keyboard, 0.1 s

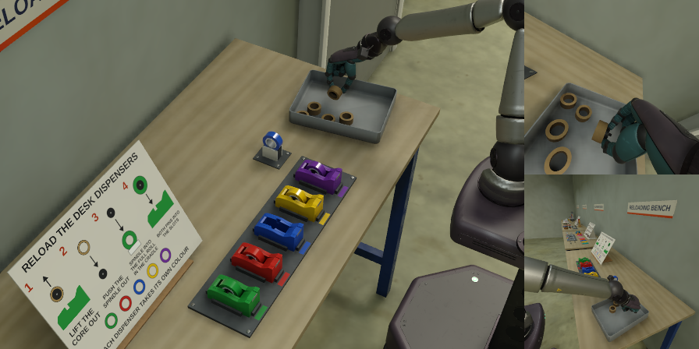R 215 1380 1693, -10 98 -15, -85 0 53, 10, tips 15 29 124, 15 63 125, 7 45 64, -10 42 58, -22 42 52. Base. Camera 1440, 0 72 70, 100 0 0

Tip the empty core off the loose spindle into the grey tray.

> a1 f4 s1 i3 l2 x10
